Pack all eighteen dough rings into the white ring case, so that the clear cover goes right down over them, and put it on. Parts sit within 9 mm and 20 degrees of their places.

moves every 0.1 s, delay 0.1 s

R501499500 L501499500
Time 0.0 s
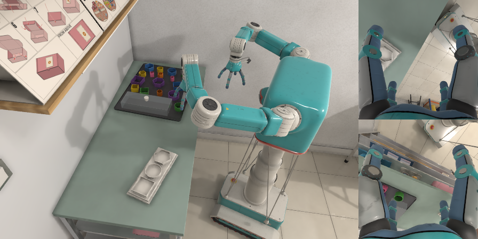C545 R576706545500600500454500411126t500427623i572500623m500572623r428500623e610664607 L514701492500600500544500590126t500573623i573500623m500427623r427500623e527657422

R501496500 L501496499
R501490499e499497499 L501490499e499498500
R501482499e498492499 L501482499e498493501
R501476499e499486499 L501476500e499487501
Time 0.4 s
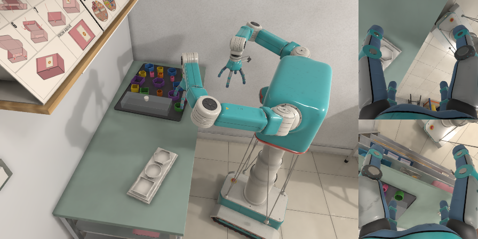C545 R576704545500600500454500411126t500427623i572500623m500572623r428500623e610663607 L514698492500600500544500590126t500573623i573500623m500427623r427500623e527656422

R501475500e499484499 L501474500e499485502
R501477500e499484499 L501477500e499485501
R501478499e499483499 L501478499e499483501
R501477499e499482499 L501477499e500482500
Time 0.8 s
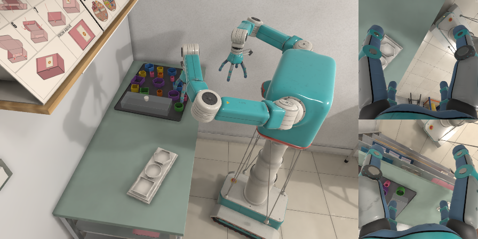C545 R576693545500600500454500411126t500427623i572500623m500572623r428500623e609657607 L514688492500600500544500590126t500573623i573500623m500427623r427500623e527650423

R501478500e500483500 L501478500e500484501
R501481500e500486500 L501480500e499486501
R501483500e499486500 L501482499e499486500
R501487499e499489500 L501487499e499488500
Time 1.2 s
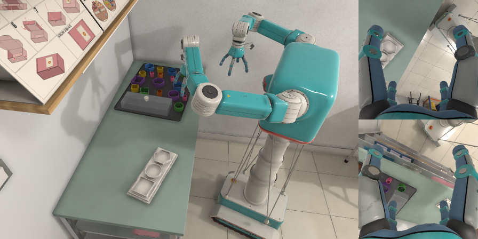C545 R576685545500600500454500411126t500427623i572500623m500572623r428500623e609649607 L514679492500600500544500590126t500573623i573500623m500427623r427500623e527642423

Re499496500 Le499497501
R501498499 L501498500
hold
hold
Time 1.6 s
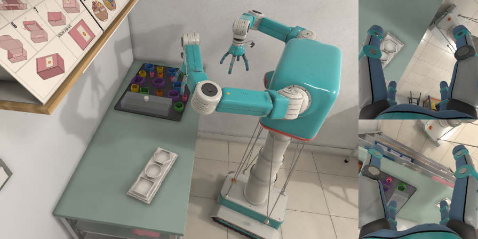C545 R576683545500600500454500411126t500427623i572500623m500572623r428500623e609647607 L514677492500600500544500590126t500573623i573500623m500427623r427500623e526640423

hold
hold
B500500504
B501500509
B501500517
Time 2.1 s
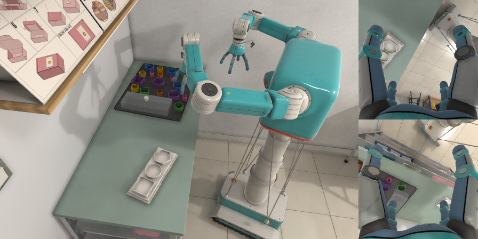C545 R576682545500600500455500411126t500427623i572500623m500572623r428500623e609646606 L514677492500600500544500590126t500573623i573500623m500427623r427500623e526640423

B501501525
L502498498 B501501530
B502503535
B503504540
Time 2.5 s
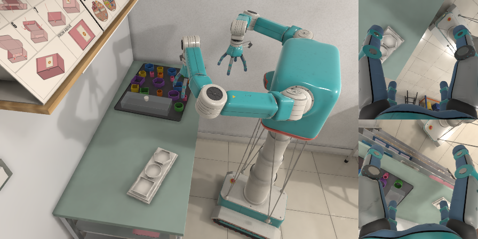C545 R573682541500600500461500408126t500427623i572500623m500572623r428500623e601646605 L514677484500600500538500592126t500573623i573500623m500427623r427500623e531640416

R499499499 B503505544
L500499499 B503507549
B503509552
B503511554
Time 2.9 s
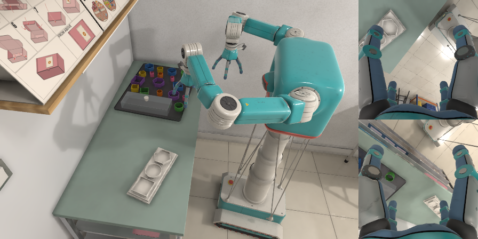C545 R564682532500600500474500403126t500427623i572500623m500572623r428500623e583646599 L515677468500600500524500597126t500573623i573500623m500427623r427500623e541640402

B503513559
R500499500 B503515564
B504517565
L501499499 B504520567
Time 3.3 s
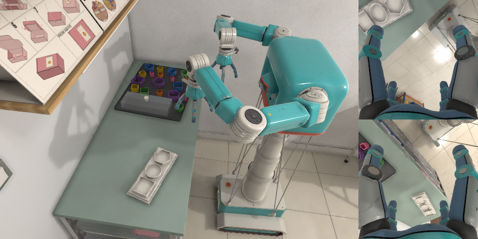C545 R555682519500600500494500400126t500427623i572500623m500572623r428500623e561646588 L519677446500600500505500600126t500573623i573500623m500427623r427500623e558640387

B504523569
B505526571
B506529571
B508532569
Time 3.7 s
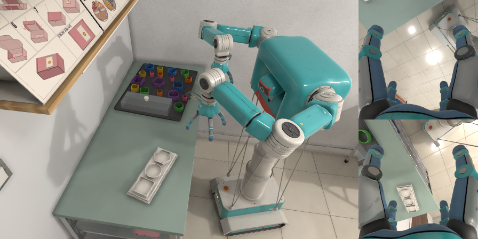C545 R549682501500600500518500402126t500427623i572500623m500572623r428500623e537646569 L531677421500600500481500598126t500573623i573500623m500427623r427500623e583640373

B509534569
R500499499 L500499499 B510537566
B511540562
B511542560
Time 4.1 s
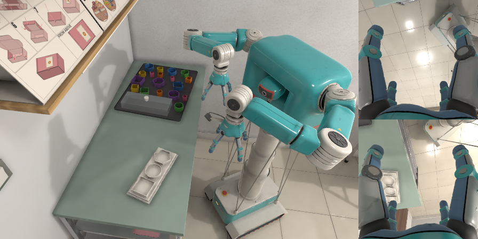C545 R546682478500600500543500410126t500427623i572500623m500572623r428500623e516646541 L550677397500600500456500590126t500573623i573500623m500427623r427500623e613640364

B510545558
B509547557
B509550553
B508553551
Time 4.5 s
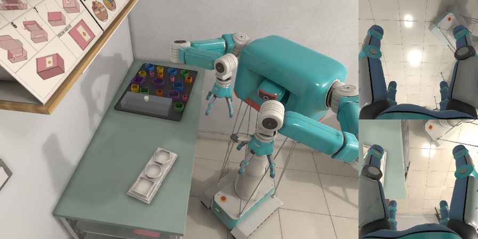C545 R547682457500600500564500423126t500427623i572500623m500572623r428500623e503646511 L570677379500600500435500576126t500573623i573500623m500427623r427500623e639640363

B507555548
B507557545
B506560539
B506562536
